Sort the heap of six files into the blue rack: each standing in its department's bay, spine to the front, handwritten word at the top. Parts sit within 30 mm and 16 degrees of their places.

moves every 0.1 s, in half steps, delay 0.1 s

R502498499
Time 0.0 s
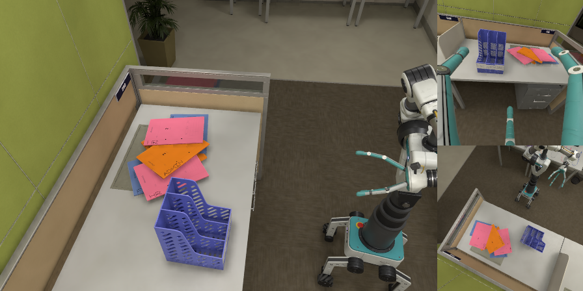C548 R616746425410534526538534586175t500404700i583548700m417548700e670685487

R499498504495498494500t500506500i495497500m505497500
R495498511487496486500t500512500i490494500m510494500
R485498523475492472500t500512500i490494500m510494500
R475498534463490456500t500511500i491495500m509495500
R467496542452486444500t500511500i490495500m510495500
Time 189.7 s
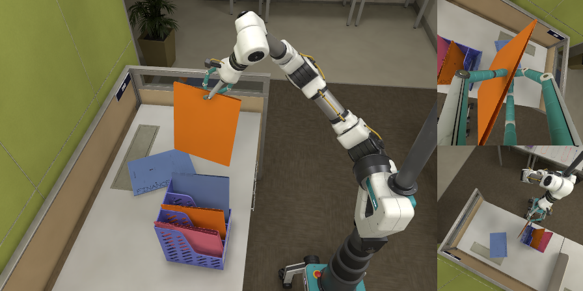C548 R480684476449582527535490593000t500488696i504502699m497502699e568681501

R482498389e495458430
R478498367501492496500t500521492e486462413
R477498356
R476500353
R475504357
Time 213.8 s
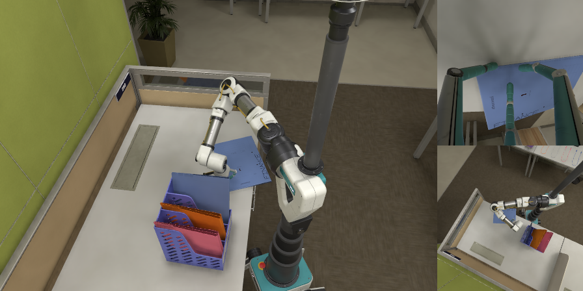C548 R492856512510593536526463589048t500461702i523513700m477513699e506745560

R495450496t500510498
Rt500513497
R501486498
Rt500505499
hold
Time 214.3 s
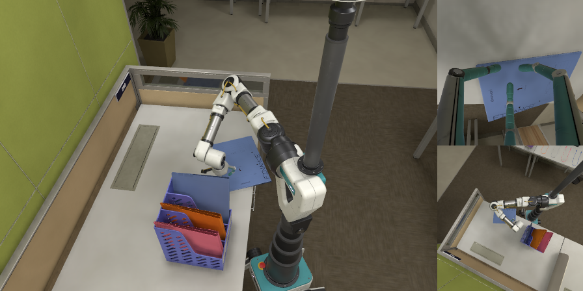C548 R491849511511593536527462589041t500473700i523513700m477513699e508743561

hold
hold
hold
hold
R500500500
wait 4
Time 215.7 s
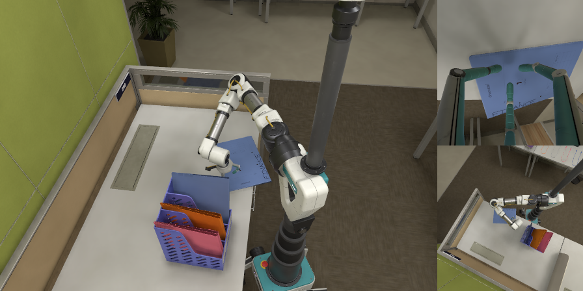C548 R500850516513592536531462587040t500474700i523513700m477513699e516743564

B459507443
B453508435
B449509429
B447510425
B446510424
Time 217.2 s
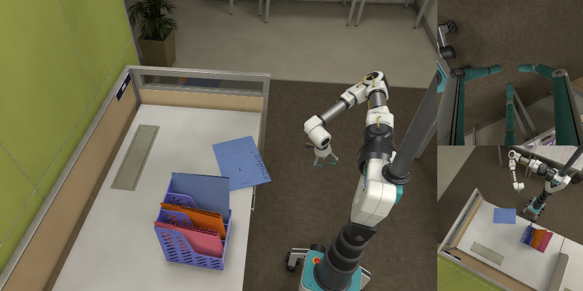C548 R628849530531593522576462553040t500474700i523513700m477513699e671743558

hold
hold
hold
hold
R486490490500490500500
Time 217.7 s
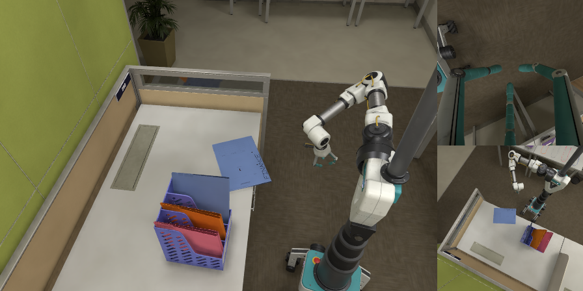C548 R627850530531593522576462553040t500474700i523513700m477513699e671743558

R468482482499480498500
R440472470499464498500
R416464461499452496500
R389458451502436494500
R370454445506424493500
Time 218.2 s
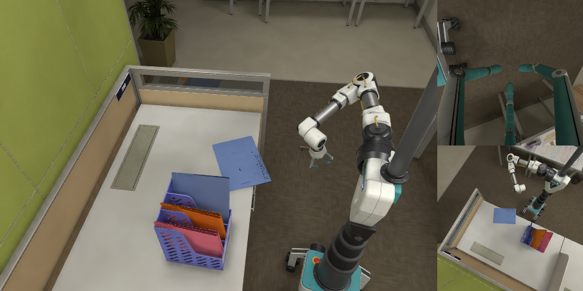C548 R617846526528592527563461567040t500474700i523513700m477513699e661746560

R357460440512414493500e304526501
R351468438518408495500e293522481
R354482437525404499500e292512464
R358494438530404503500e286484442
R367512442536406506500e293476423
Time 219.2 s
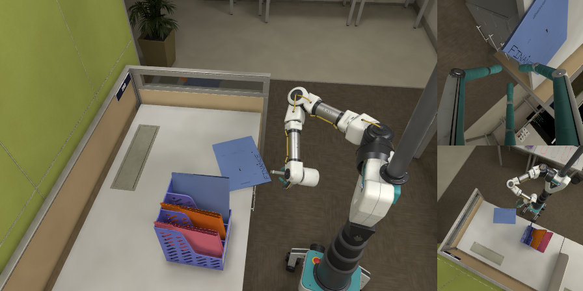C548 R562844509471572563472431567040t500474700i523513700m477513699e583748541

R439536468527444516500
R455526476519460512500
R473514484512476508500
hold
hold
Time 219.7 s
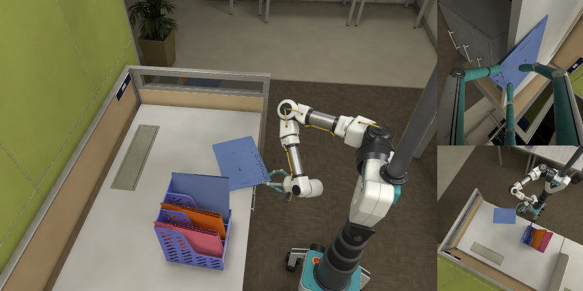C548 R548850503442557558460418540040t500474700i523513700m477513699e570753528

R501498498500498500500
R501498498
hold
R498502499
R489518503
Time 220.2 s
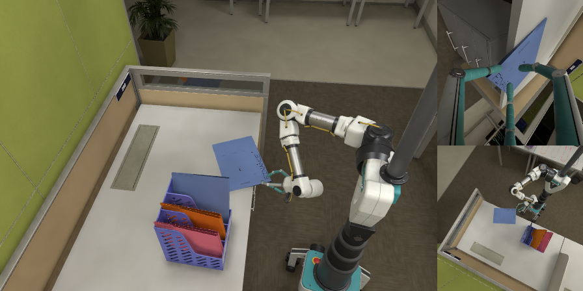C548 R547850502440556557459417539040t500474700i523513700m477513699e569753527

R474538509
R463550514500498500500
R457552519
R457538525
R458524529
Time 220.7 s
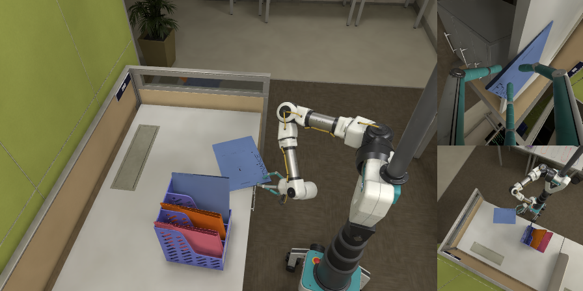C548 R541858505440556557459417538040t500474700i523513700m477513699e570756527

R461512532
R466504532
R475500522
hold
hold
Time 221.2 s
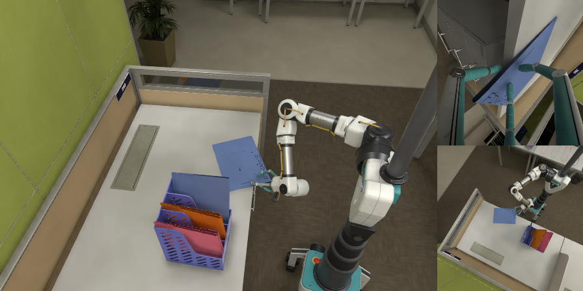C548 R534861511440556557459417538040t500474700i523513700m477513699e571753529

Rt500503500i497498500m502499500
Rt500505500i495497500m504498500
Rt500505500m504498500
Rt500505500i495497500m504498500
Rt500505500i495497500m504498500
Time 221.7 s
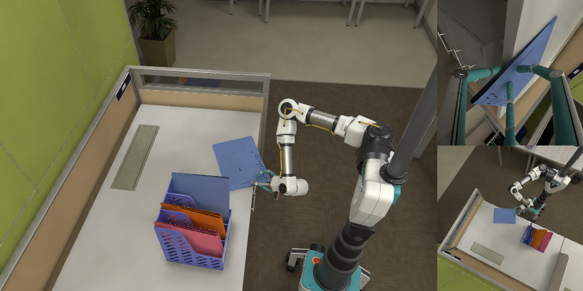C548 R533861511440556557459417538030t500479700i518510700m481511699e571753529

Rt500505500i495497500m504498500
Rt500499500i495497500m504498500
Ri495497500m504497500
Ri495497499m504497500
Ri495497500m504497500
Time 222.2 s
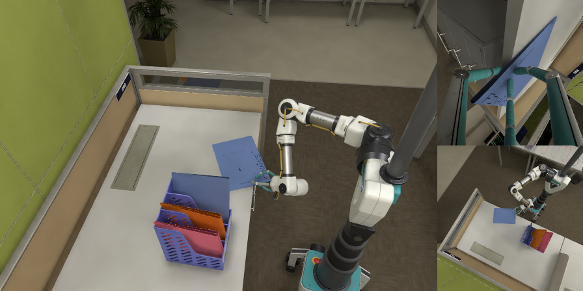C548 R533861511440556557459417538020t500480700i511507700m487508699e571753529

Ri495497500m504497500
Ri496497500m505497500
Ri495495500m505497500
Ri495495499m505496499
Ri495495499m505495499
Rm505495499
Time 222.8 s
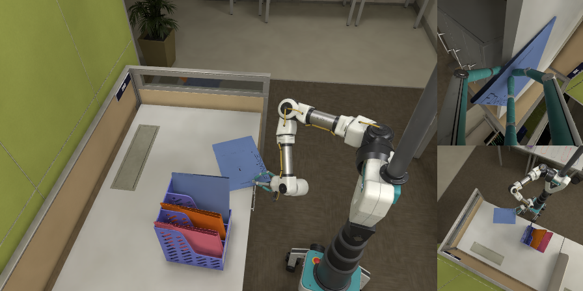C548 R533860511440556557459417538014t500479700i506506701m493506700e571753529

R502502499
R502500499498502499500t500507498i492493496m507494497
R502482499497502497500t500518494i479485489m519486490
R501458498t500528489i467478480m531479481
R498430501495500494500t500530488i465477478m534478479
R494410505
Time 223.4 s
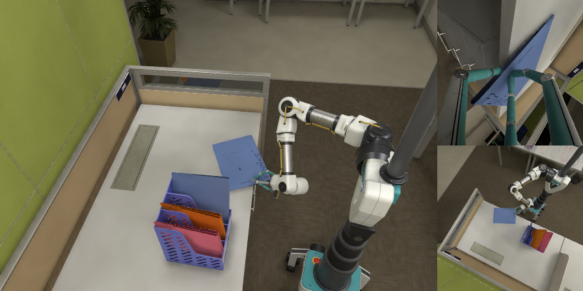C548 R533858511440556557459417539008t500481699i504505699m496505699e571751530

R488384513m531479481
R480360517
R475340522
R474330524
R474326524
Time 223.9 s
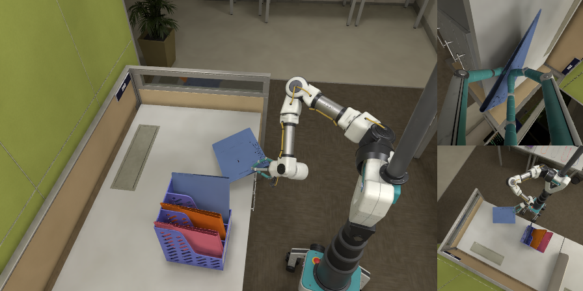C548 R531836514441558556458419540004t500484698i505502699m498503698e578730537

R474324524
R475324522t500524491
R475324522
R475328520498502499500
R473332515496506501500t500522492
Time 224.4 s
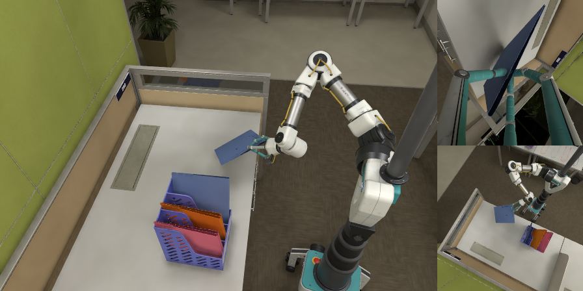C548 R525798520441559556457419541001t500487696i503502699m497502698e596704543

R471334498489516503500e575430499
R469334478480526505500e547434482
R466332461469536506500e522436469
R463330450463542506500e507440462
R464328446458544507500e497448460
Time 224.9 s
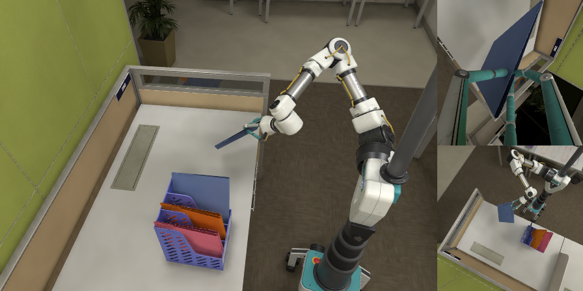C548 R519766518448565556466425556001t500488695i503503699m497503699e610689541

R463328441458546509500e490450455
R464328439456544508500e485452452
R462330439455544510500
R462332437455542512500
R461334434456540516500
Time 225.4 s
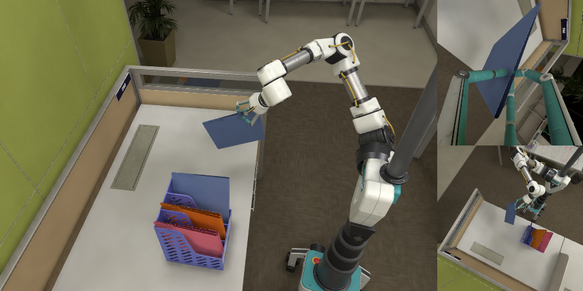C548 R512734507461579548492445583001t500488695i503503699m497503698e607678531

R458338429457538519500
R455342424458536523500e472460433
R453350418461534528500e473460428
R450358413465534534500e476460424
R452372409470532537500e478464425
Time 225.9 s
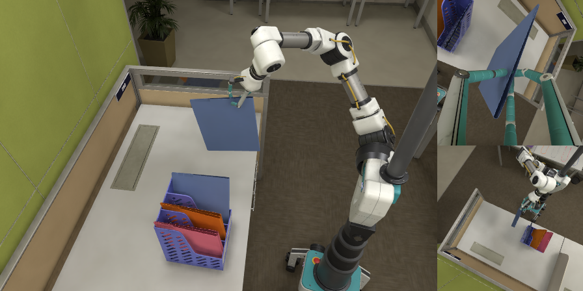C548 R504706494462586535518470594001t500488695i503503699m497503698e601670518

R453390411477530537500e480468427
R462414424482526532500e485474437
R471436442488520526500
R482460463
R491478481
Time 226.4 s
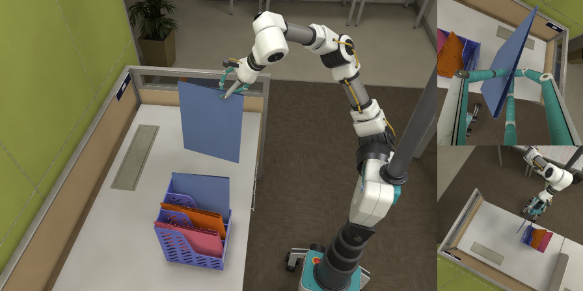C548 R494684477449581530542493591001t500488696i504503699m497503698e597663504

hold
hold
hold
hold
hold
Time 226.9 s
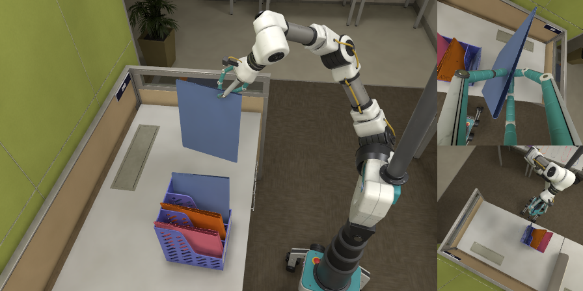C548 R493683476447580530543495590001t500488696i504503699m497503698e597662501

hold
R503498497
hold
hold
R502496492502490501500
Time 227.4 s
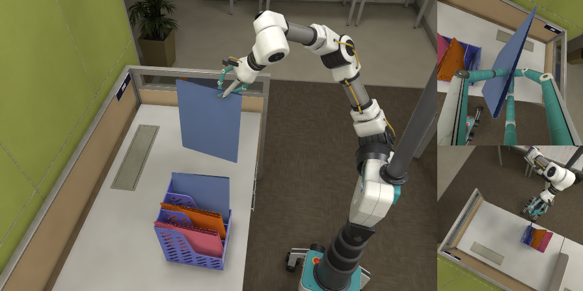C548 R493683476447580530543494590001t500488696i504503699m497503698e597662502

R502496486504478501500
R498496464504470499500
R493498440504468499500
R484500404504476499500
R478502377
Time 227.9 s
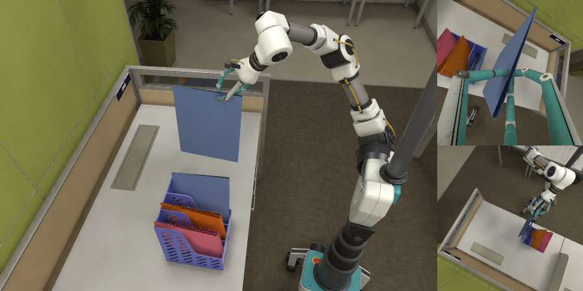C548 R492683471443579523529492595001t500488696i504502699m497503698e597663503

R474504359
R474508359
R479526379
R485548408499500502500
R491580445e484510499
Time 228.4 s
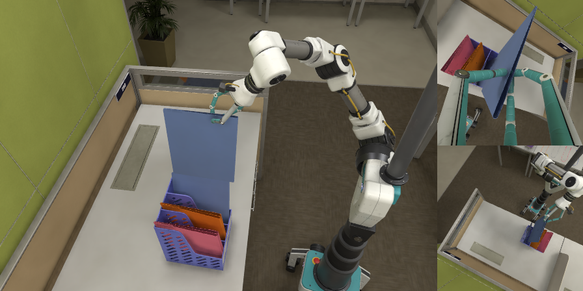C548 R487685445443579522525491596001t500488696i504502699m497503698e588663487

R495608474e490516528
R495628490499500504500
R493636496
R487638496501498504500
R478638496
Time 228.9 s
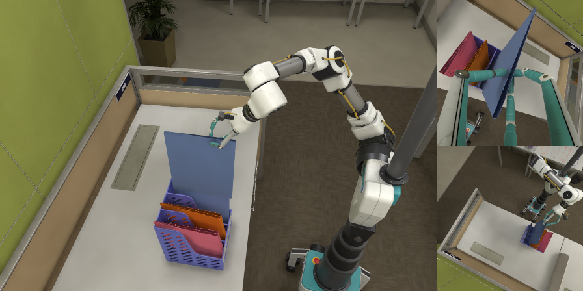C548 R485708441441578522525492596001t500488696i504502699m497503698e585666490

R472638496
R470636495501500502500
R473632494501500504500e463536506
R477626493e464534502
R486618492e466534501
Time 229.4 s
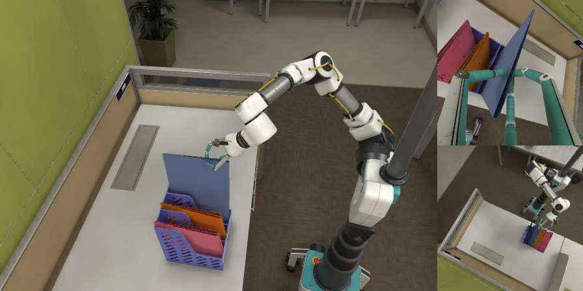C548 R479735441440576523525491596001t500487696i504502699m497503698e578673494

R492612491e468534501
R496610491e467536499
R498608491499500498500e468536497
R500608492499500496500
R500604494500500494500
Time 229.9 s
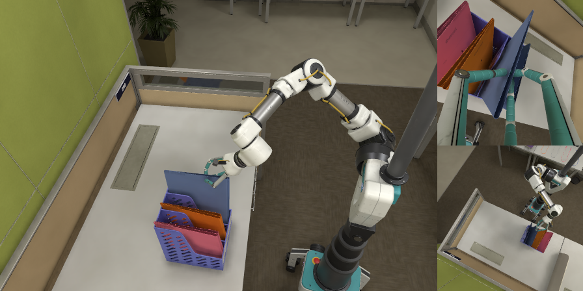C548 R477758440440576522525492596001t500487696i504502699m497503698e572679493

R500594494498500493500
R499582496498500493500
R497566497
R498552499497500495500
R499534510495500496500
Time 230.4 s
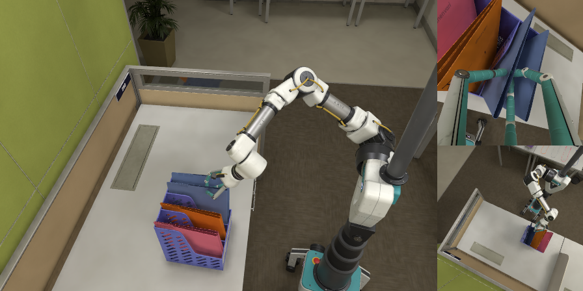C548 R476775439443579522525492596001t500487696i504502699m497503698e566687492

R503520520494500498500
R505508518494500500500
R505502510
hold
hold
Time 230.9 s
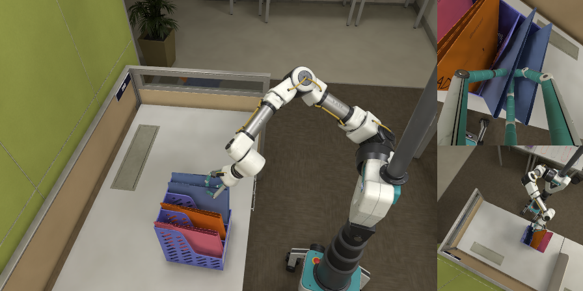C548 R477779442444580519525495597001t500488696i504502699m497503698e566690496

hold
hold
R501498496500500500500
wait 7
Rt500515495i475485486m523486488
Rt500504499i492496497m507496497
Rt500499500i501500500m499500500
Rt500499500i501500500m499500500
Rt500498500i501500500m499500500
Ri501501499m498500499
Rt500493501i506503499m493504500
Rt500487502i512507499m487506500
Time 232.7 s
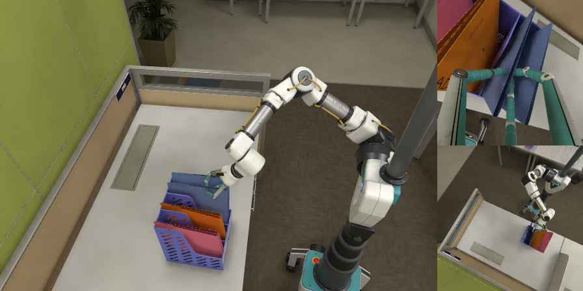C548 R476779442444581518525495597007t500484696i506504700m495504699e566690497

Rt500488503i512506500m488506501
Rt500495502
Rt500501501
Rt500503500
Rt500504500
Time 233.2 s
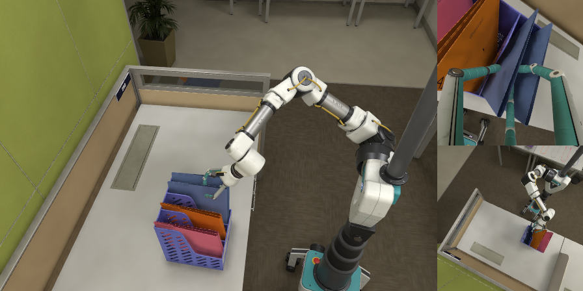C548 R476779442444581518525495597034t500473699i519511700m482511699e566690497

R502500499t500504500
R504502501
hold
R506496500
R515482498
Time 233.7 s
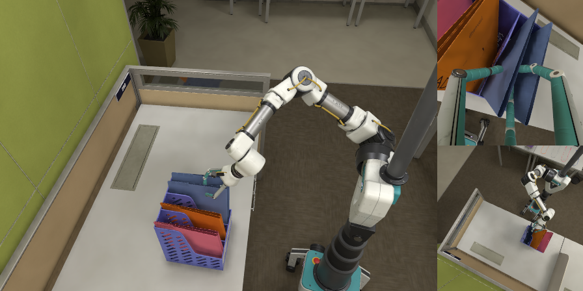C548 R477780442444581518525495597031t500477699i519511700m482511699e566690497

R526466497
R534454497
R541448495
R553446488
R570444483t500496500i503502500m496502500
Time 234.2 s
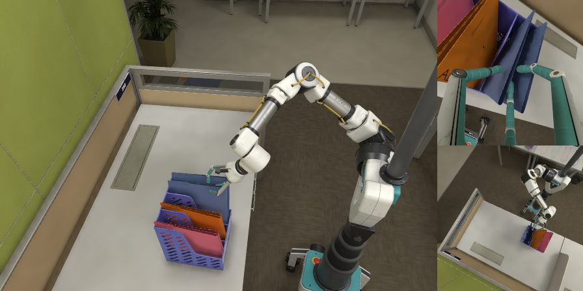C548 R481774443443580518525495597031t500477699i519511700m481511699e569686499

R595442482502500499500t500491500i508505500m491505500
R615440484t500486500i512508500m487507500e558444515
R632444489t500489500i511506500m489506500e567442522
R635450494e567448526
R618460497e559460526
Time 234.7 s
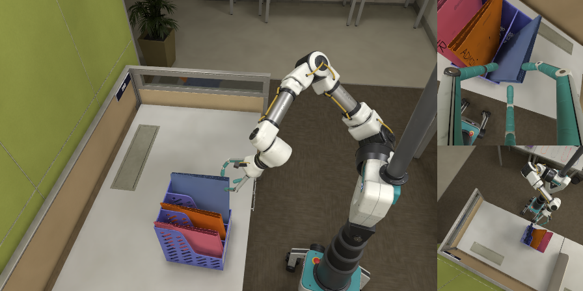C548 R499763440443580519525495597058t500464699i530518700m469518699e579676501

R590470499e546472520
R554484499e528484512
R528492498
hold
hold
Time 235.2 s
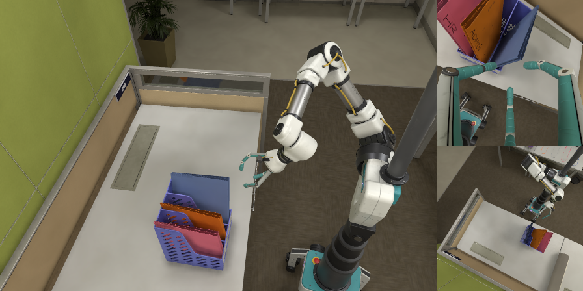C548 R516757440443580519525495597063t500463699i533519700m467519699e588670504

hold
hold
hold
hold
R499498496
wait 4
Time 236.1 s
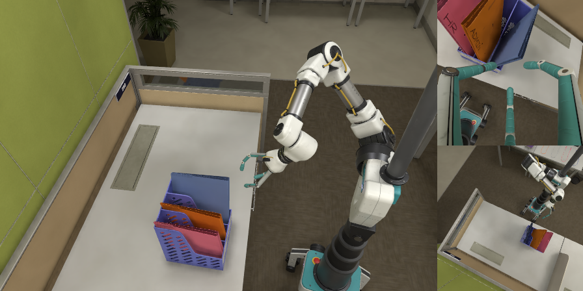C548 R517757440444581519525494597063t500463699i533519700m467519699e588670504

hold
hold
hold
hold
hold
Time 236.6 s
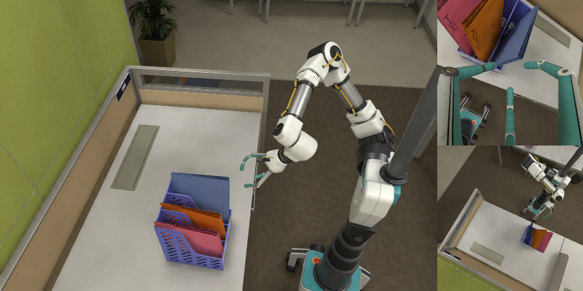C548 R516757440444581519525494597063t500463699i533519700m467519699e587670504

hold
hold
hold
hold
hold
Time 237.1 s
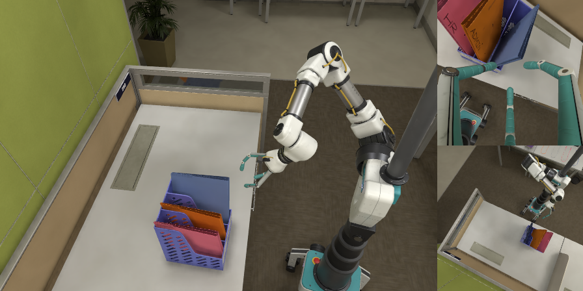C548 R516757440444581519525494597063t500463699i533519700m467519699e587670504

done
